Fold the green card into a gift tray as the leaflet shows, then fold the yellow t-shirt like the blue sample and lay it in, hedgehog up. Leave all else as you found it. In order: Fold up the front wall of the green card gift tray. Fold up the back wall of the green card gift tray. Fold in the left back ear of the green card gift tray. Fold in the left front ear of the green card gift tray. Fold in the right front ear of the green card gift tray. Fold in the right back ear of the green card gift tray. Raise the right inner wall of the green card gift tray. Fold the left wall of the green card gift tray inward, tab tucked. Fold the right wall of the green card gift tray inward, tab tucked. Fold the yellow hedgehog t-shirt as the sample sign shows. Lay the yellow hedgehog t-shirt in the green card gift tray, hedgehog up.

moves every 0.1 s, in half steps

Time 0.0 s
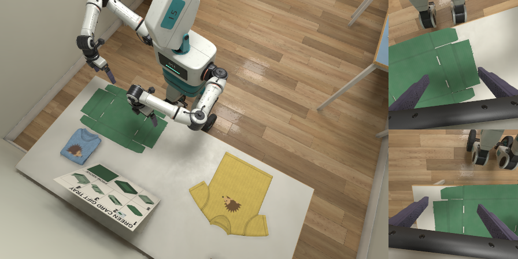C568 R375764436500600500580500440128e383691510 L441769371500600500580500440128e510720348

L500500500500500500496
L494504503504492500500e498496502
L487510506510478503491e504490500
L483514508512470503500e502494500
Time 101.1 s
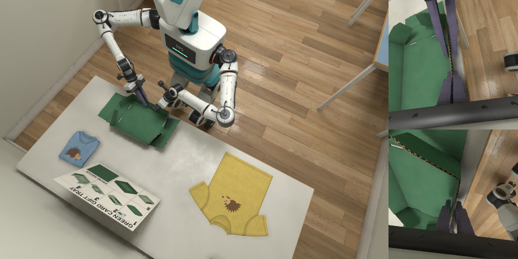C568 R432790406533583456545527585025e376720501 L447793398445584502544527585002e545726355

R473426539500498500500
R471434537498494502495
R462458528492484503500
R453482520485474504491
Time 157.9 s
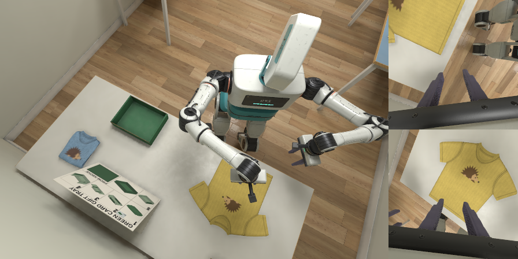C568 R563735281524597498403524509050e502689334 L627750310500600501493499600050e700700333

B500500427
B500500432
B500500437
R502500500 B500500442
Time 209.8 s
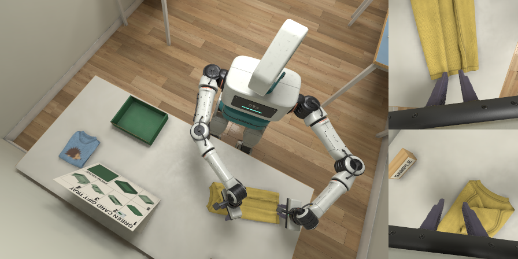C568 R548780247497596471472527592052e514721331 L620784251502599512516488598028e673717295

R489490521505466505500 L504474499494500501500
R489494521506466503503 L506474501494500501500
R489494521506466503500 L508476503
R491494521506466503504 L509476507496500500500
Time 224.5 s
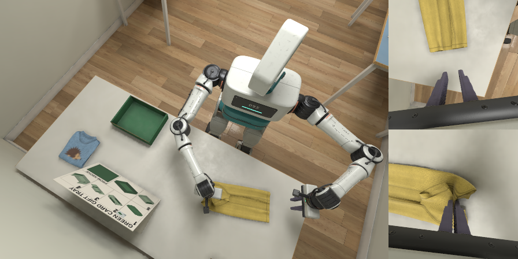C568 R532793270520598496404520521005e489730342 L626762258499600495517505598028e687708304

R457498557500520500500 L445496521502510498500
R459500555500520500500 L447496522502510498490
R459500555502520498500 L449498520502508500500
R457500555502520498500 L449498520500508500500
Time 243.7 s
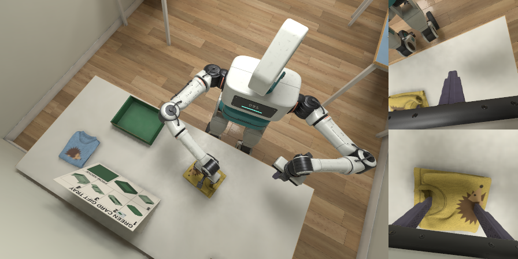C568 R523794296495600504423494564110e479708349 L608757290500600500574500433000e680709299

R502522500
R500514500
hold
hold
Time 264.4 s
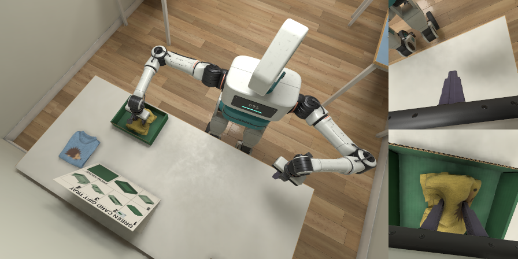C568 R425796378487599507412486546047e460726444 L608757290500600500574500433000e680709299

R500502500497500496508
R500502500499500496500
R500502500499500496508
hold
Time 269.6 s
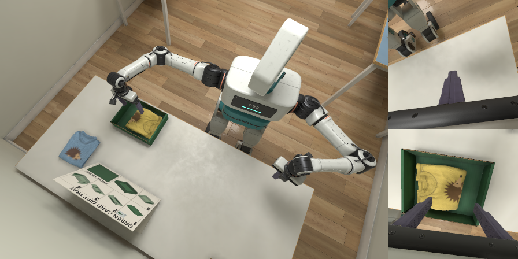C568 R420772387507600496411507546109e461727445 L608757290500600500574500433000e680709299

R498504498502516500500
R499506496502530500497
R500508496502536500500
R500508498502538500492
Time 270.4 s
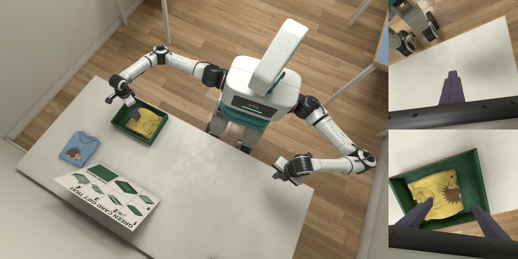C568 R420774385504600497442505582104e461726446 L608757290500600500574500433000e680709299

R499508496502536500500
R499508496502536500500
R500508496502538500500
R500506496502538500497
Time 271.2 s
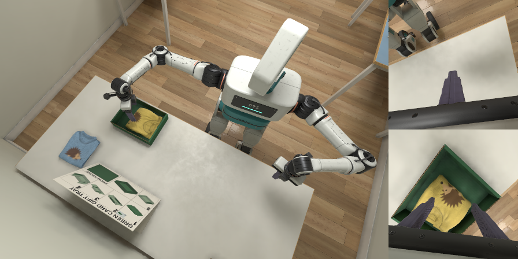C568 R420777383501600498495502600097e461726445 L608757290500600500574500433000e680709299

R500508496502538500500e499506496
R500506496502536500494
R500506498502536500504
R500508498502536500500
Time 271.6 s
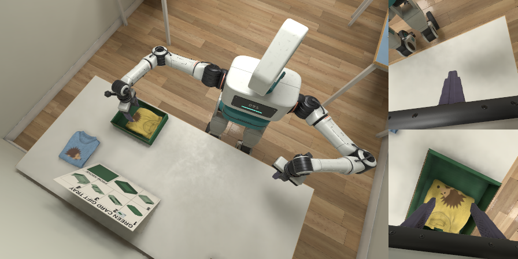C568 R420779383501600499524500597091e460726444 L608757290500600500574500433000e680709299

R500508496502536500500
R500506496500534500500
R500504498500522500500
hold
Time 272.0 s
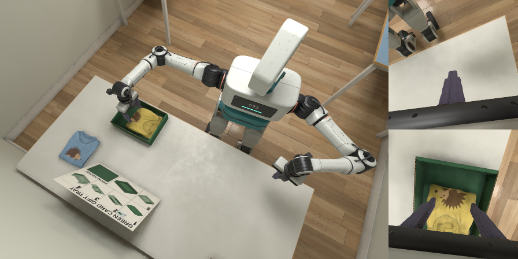C568 R420780382500600500546500589091e460726444 L608757290500600500574500433000e680709299

R500500500500500500503
hold
hold
hold
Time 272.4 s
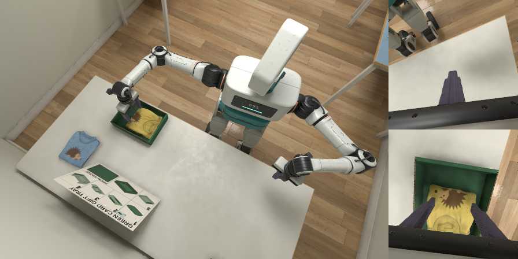C568 R420780382500600500546500589094e460726444 L608757290500600500574500433000e680709299

R500500500500500500496
hold
hold
R498530498500500500506
R498556498
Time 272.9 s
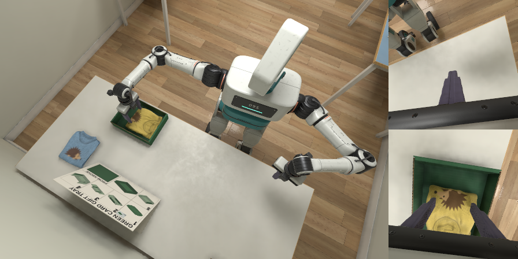C568 R420785382500600500546500589090e460726444 L608757290500600500574500433000e680709299

R498550500
R498530500
R498522500
R498522500e502506502
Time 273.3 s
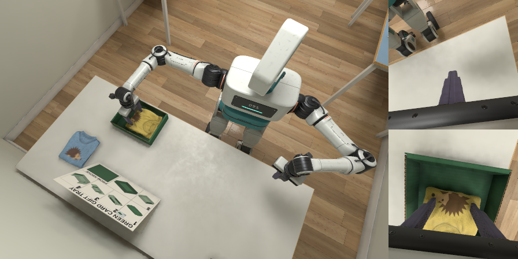C568 R419792382500600500546500589090e460726444 L608757290500600500574500433000e680709299

R498522500e502506502
R498520502e502502502
R500512500500500500497e500500500
R500506500500500500509e500502500
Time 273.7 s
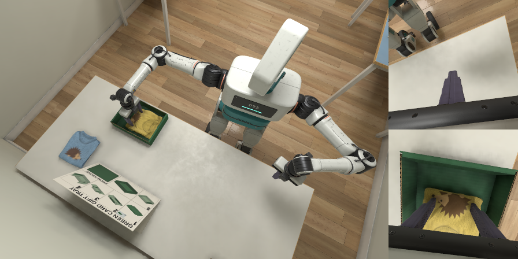C568 R419795382500600500546500589091e460726444 L608757290500600500574500433000e680709299

hold
hold
hold
hold
hold
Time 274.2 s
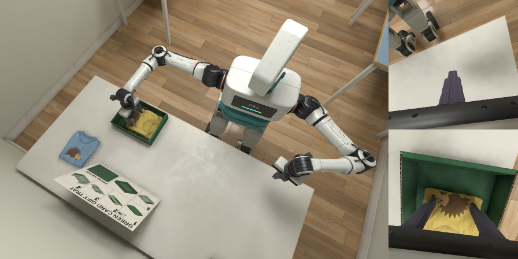C568 R419795382500600500546500589090e460726444 L608757290500600500574500433000e680709299

R493504505
R487504508
R485504508
R483502508
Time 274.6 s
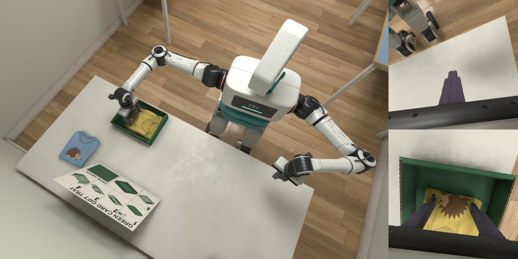C568 R417795383501600500546500589090e460726444 L608757290500600500574500433000e680709299

R483502508
R483502508
R485502508
R485502510
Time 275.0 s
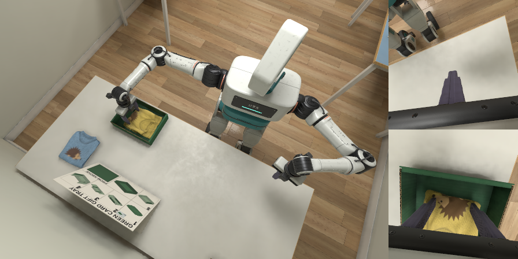C568 R413795385501600500546500589090e460726444 L608757290500600500574500433000e680709299

R485500510
R483500508
R483502508
R485502508
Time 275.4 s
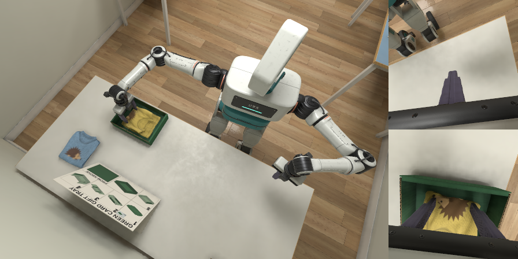C568 R410795387501600500546500589090e460725443 L608757290500600500574500433000e680709299

hold
hold
R498502500
hold
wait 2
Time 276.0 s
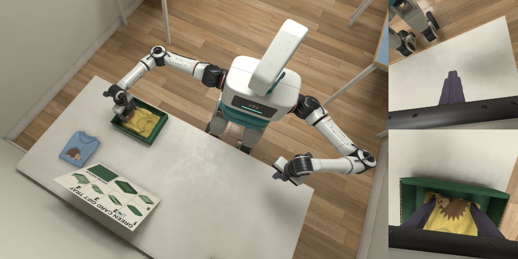C568 R409795387501600500546500589090e459725443 L608757290500600500574500433000e680709299

R502472498
R506446497
R522442489
R539454481
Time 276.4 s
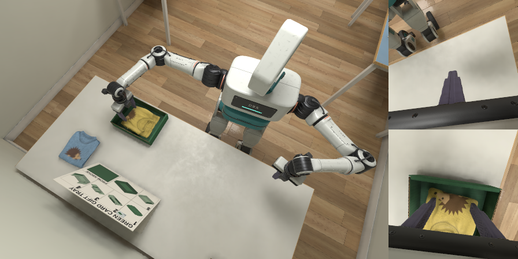C568 R411786386500600500546500589090e460725443 L608757290500600500574500433000e680709299

R547472476e503508504
R554486472e502512500
R556494469
R558500471500500500506
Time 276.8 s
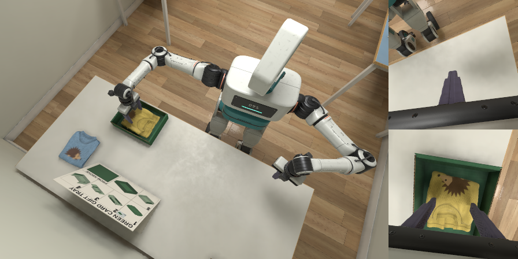C568 R423782380500600500546500589090e460727444 L608757290500600500574500433000e680709299

R556514473
R547522476
R528516485
R511506495
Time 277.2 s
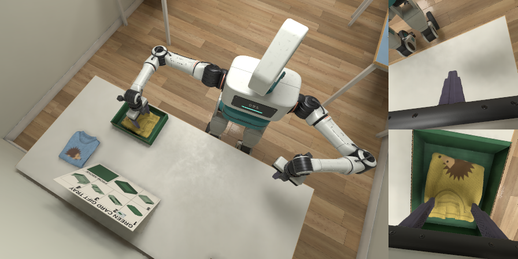C568 R432785375499600500546500589096e461726444 L608757290501600500574500433000e680709299

hold
hold
hold
hold
R496516498
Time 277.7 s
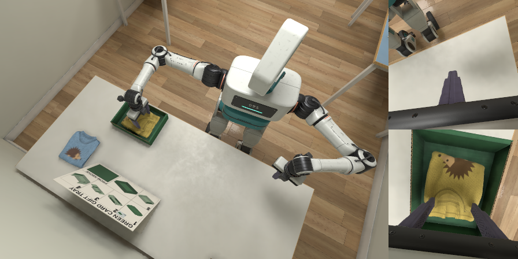C568 R433785375500600500546500589096e461726444 L608757290500600500574500433000e680709299

R492532497
R494534497
R500528498
R504518499
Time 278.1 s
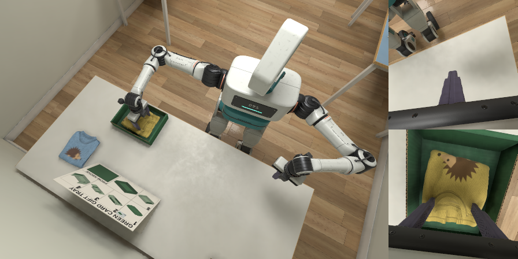C568 R432792374500600500546500589096e460726444 L608757290500600500574500433000e680709299

R506512497
R509508495
R513504494
R515500492
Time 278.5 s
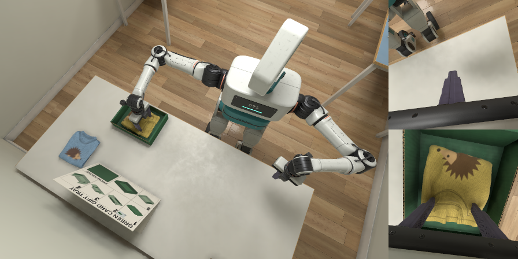C568 R434794373500600500546500589095e460725444 L608757290500600500574500433000e680709299

R513500492
R507500495
hold
hold
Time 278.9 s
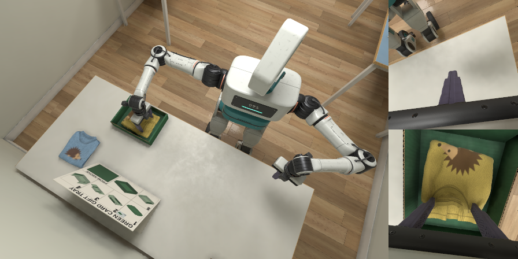C568 R436794372500600500546500589095e460725444 L608757290500600500574500433000e680709299

R500504500
R500508500
R502506500
R506502497
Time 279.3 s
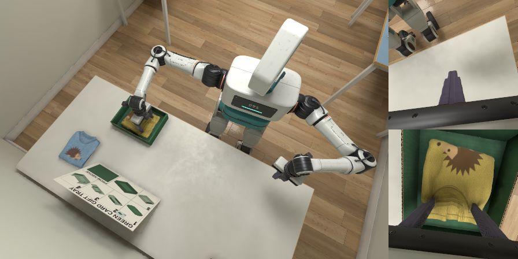C568 R436795372500600500546500589095e460725444 L608757290500600500574500433000e680709299

R509502495
R511502493e499506496
R513500494
R511500495
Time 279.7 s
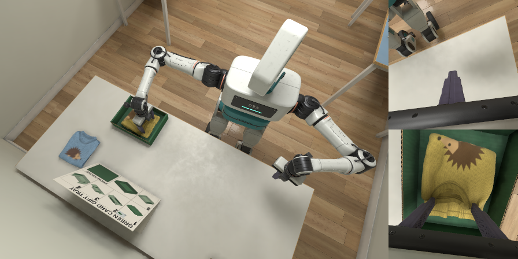C568 R438795371500600500546500589095e460726443 L608757290500600500574500433000e680709299

R506500497
hold
hold
hold
R496472501
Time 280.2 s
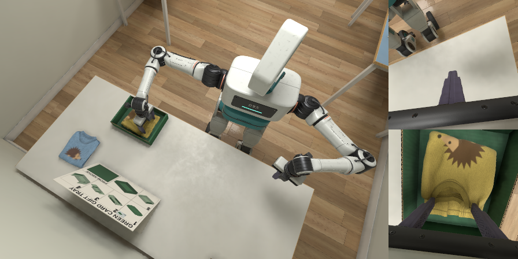C568 R439795371500600500546500589095e460726443 L608757290500600500574500433000e680709299

R491444505500500500497
R480438512
R466448518500500500494
R457454523502500498504
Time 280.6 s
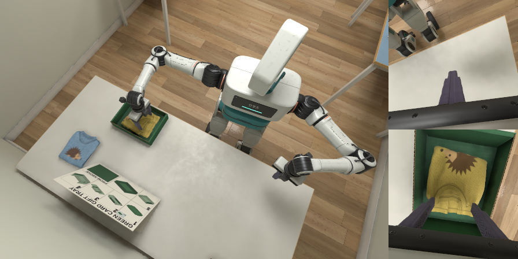C568 R434783373500600499546501589096e460726443 L608757290500600500574500433000e680709299

R453460524502500500490
R448472526
R446486528
R465496520e499504496
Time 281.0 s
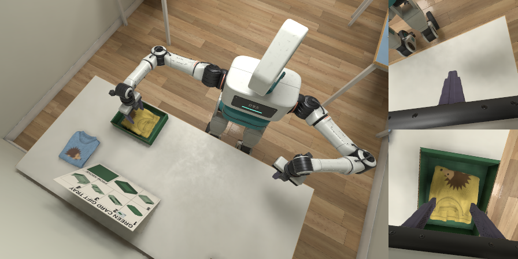C568 R423777379500600500546500589085e459725443 L608757290500600500574500433000e680709299

hold
hold
R500500500500500500500
hold
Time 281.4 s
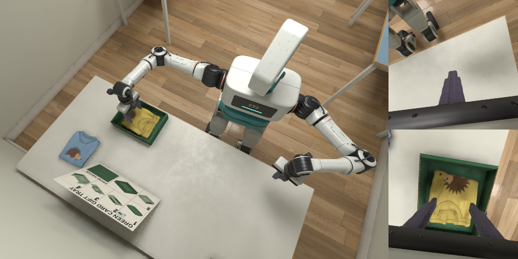C568 R422777380500600500546500589086e459725443 L608757290500600500574500433000e680709299

hold
hold
R476502511500500500497
R451504524500500500494
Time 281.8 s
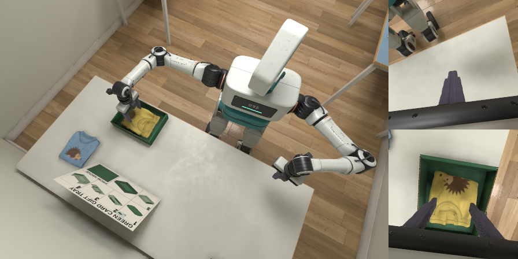C568 R420777381500600500546500589086e459725442 L608757290500600500574500433000e680709299

R442506531
R442508529
R444514529
R448518528
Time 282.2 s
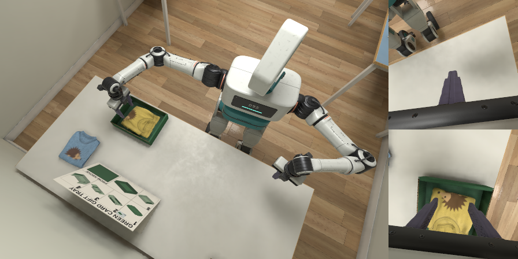C568 R407779387501600500546500589080e458723441 L608757290500600500574500433000e680709299

R468514516
R489504505
hold
hold
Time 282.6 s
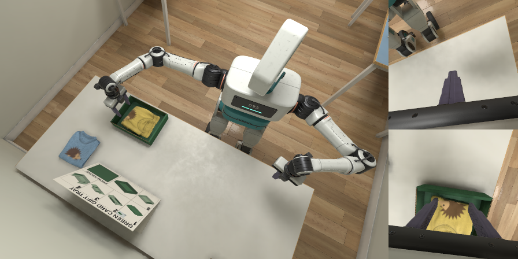C568 R403780389501600500546500589080e458723440 L608757290500600500574500433000e680709299

R496524501
R494548503
R496552503
R498542502e502508500
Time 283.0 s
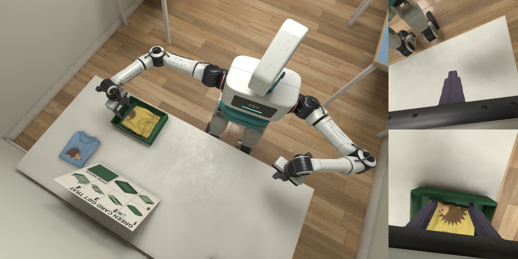C568 R402788390500600500546500589080e458723440 L608757290500600500574500433000e680709299

R500534500
R502526498
R509516495
R515506492
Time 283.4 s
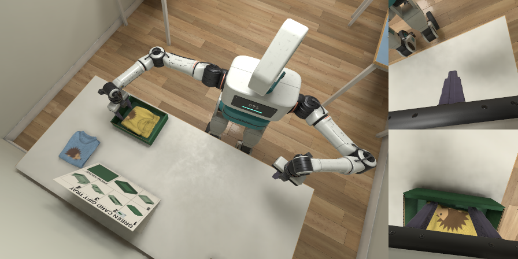C568 R403794389500600500546500589079e458724440 L608757290500600500574500433000e680709299

R519500490
R521498491
R519498490
R519498490
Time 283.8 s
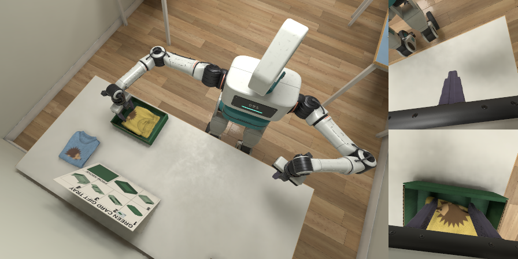C568 R407794387500600500546500589080e459724442 L608757290500600500574500433000e680709299

R522498489
R520498488
R511500493
R504500499
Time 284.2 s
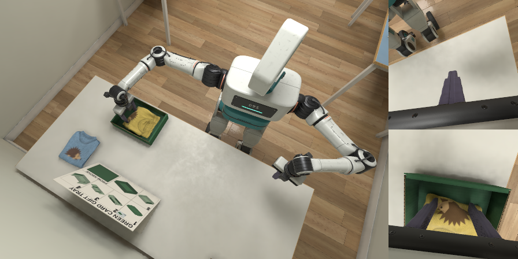C568 R411794385500600500546500589080e459725443 L608757290500600500574500433000e680709299

hold
hold
hold
R511502495
R522502489
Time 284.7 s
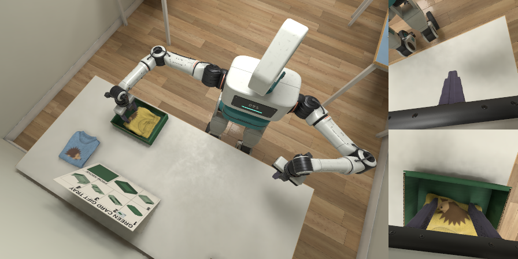C568 R413794384500600500546500589080e460725443 L608757290500600500574500433000e680709299

R526502487
R526502487
R526502487
R526500485e503508504
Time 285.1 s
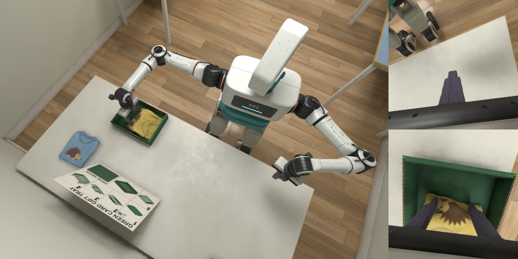C568 R418794382500600500546500589079e460725444 L608757290500600500574500433000e680709299

R526500485
R526502485
R526502487
R526502485
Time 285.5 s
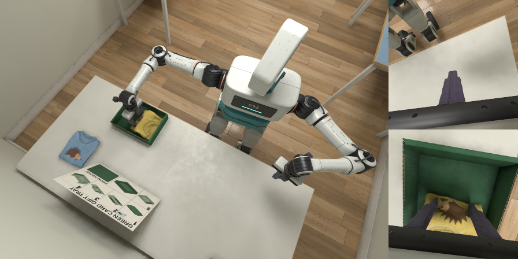C568 R424794378500600500546500589079e460726444 L608757290500600500574500433000e680709299

R526502485
R526502487
R528502487
R526502487
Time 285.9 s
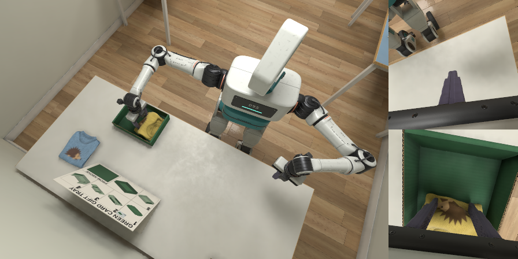C568 R430795376500600500546500589079e460726444 L608757290500600500574500433000e680709299

R515500492
hold
hold
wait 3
R500504500
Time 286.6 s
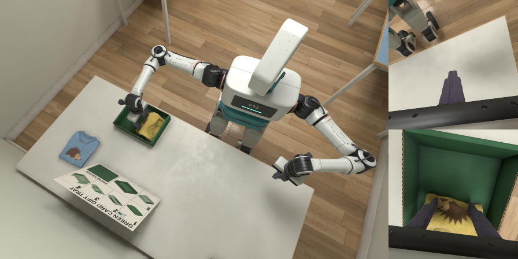C568 R431795375500600500546500589079e460725444 L608757290500600500574500433000e680709299

R502506498
R502506498
R500506500
hold
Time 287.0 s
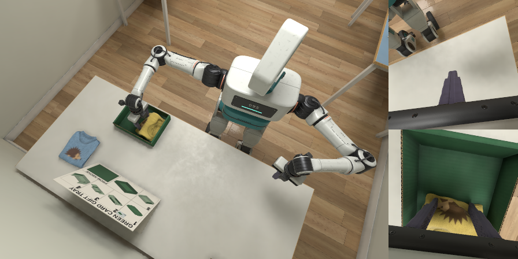C568 R431796375500600500546500589079e460725444 L608757290500600500574500433000e680709299

R500504500
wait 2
R493504505
R485504508
R483504510
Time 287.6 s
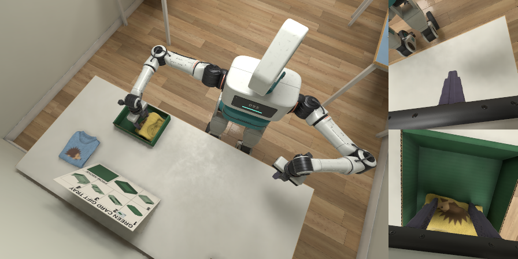C568 R430796375500600500546500589079e460725444 L608757290500600500574500433000e680709299

R483504510
R480502512
R480502512e500510498
R483502510e500510498
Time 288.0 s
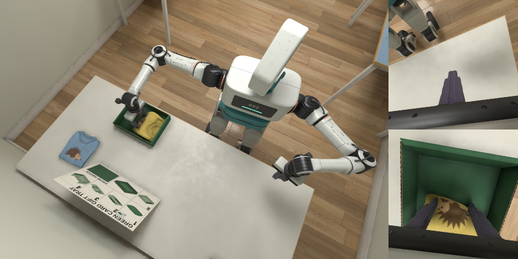C568 R426796378500600500546500589080e460726444 L608757290500600500574500433000e680709299

R483502510
R481502510
R481502510
R481502510
